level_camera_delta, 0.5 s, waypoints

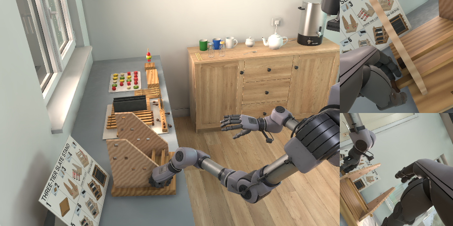R 233 869 1293, -84 51 19, -54 -75 -37, 96, tips 15 -12 123, 26 105 124, 5 106 125, -16 106 122, -40 102 103. L -95 1001 1105, -3 98 17, 100 3 -2, 33, tips 15 -23 124, 23 -71 125, 5 -70 125, -11 -40 66, -27 -38 59. Base. Camera 1083, -3 50 87, 100 6 0

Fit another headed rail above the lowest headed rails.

R500500500t500500500i500500500r500500500 L521501475496499497499t500500500i500499500m500499500r500500500l500500500
